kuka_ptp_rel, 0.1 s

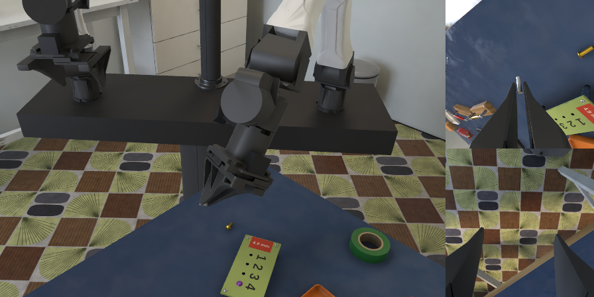R joints 20 -4 104 78 89 20, 261 -209 197, 3 2 -100, 1 100 2, 75. L joints 25 23 104 20 80 54, 449 46 87, 41 -38 -83, -32 80 -52, 8. Camera 940 110 525, -82 -7 -57, -8 100 0

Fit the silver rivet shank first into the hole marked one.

L: PTP_REL {A1 -0.19, A2 -0.62, A3 0.90, A4 -1.61, A5 0.80, A6 -3.52}
L: GRIP(5.3)
